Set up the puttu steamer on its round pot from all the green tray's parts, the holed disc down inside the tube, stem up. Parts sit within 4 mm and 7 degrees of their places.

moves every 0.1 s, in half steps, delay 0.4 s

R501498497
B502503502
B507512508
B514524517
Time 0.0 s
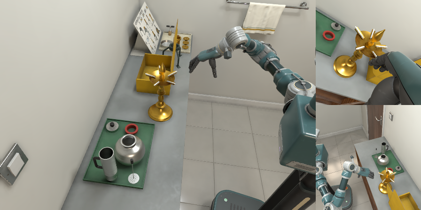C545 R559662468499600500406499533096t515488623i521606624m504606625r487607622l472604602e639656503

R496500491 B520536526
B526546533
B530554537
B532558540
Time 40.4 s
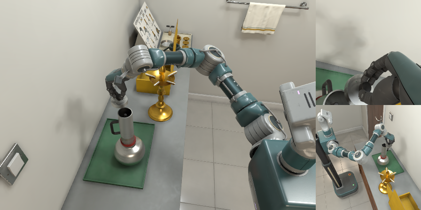C545 R469650410500600500413500549014t516530624i523557625m505560625r490543556l478542551e557627442

hold
hold
hold
hold
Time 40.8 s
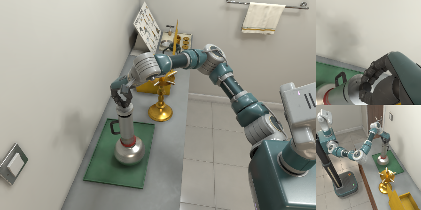C545 R471654406501600499413501549014t515530624i523557625m505561625r490543556l478542551e557628442

R501504496
R501508496
R503510495
R503510495
R503512495
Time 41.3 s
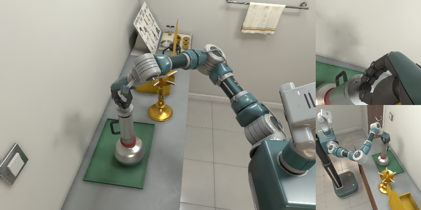C545 R471655406501600499413501549014t515530624i523557625m505561625r490543556l478542551e557628442

R502512498
R502510498
R502510498t500516495m500489495
R504510497
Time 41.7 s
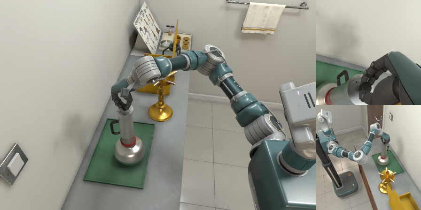C545 R471657406501600499413501548014t515530624i523557625m505561625r490543556l478542551e557629443

R504510497
R504508497
hold
R502502498
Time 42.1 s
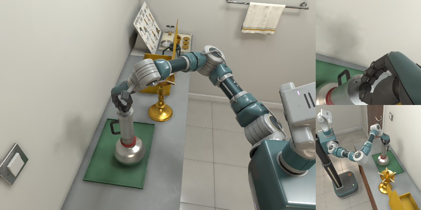C545 R471659406501600499413501549014t515530624i523557625m505561625r490543556l478542551e557630443

hold
hold
Rt500514496i499496499m500491496
Rt500506499i500498500m500496499
Rt500499500i500501500m500501500
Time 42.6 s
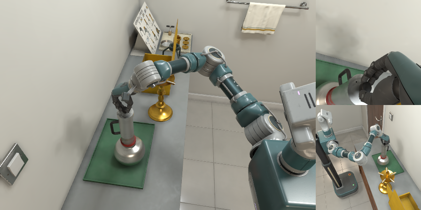C545 R471660406501600499413501549014t515529624i523557625m505560625r490543556l478542551e557630443

Rt500499500
Rt500499500i500502500m500502500
Rt500498500i500503500m500502500
Rt500496500i500506500m500505500
Rt500490500i500514500m500511500r500499502l500499501
Rt500492500i500513501m501510500r500498506l500498505
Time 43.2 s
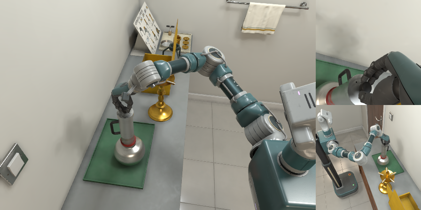C545 R471661406501600499413501549018t515527624i523558625m505562625r490543556l478542551e557630443

Rt500496500r500498505l500499504
Ri500504500r500498507l501499506
hold
Rr500499504l501499504
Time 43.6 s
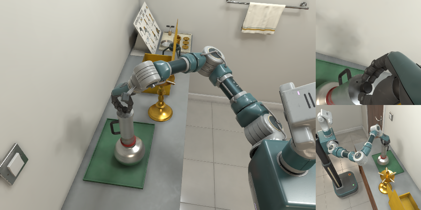C545 R471661406501600499413501549036t515519625i524570625m505572625r490542558l478540552e557630443

Ri500501500r500500502l500500502
hold
R502482498l500500501
R504462497r500500501
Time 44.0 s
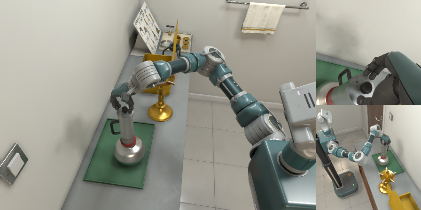C545 R471661406501600499413501549039t515519625i524574625m506574625r490540564l479539558e557630443

R511440492
R522428485502500502500
R542434475
R560448465
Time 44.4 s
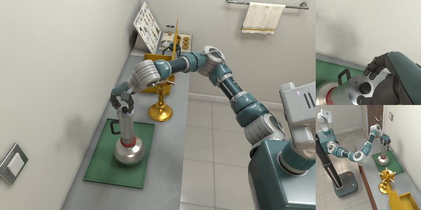C545 R471657406501600499413501548040t515519625i524574625m506574625r490540566l478539560e557629443

R566466462e521480504
R560476465
R540486478
hold
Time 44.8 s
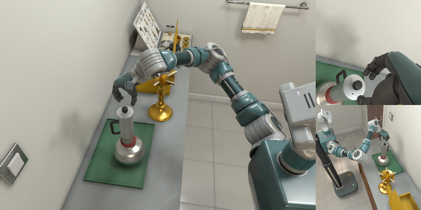C545 R478645402500600500413500548040t515519625i524574625m506574625r490540566l479539560e558625442

hold
hold
hold
hold
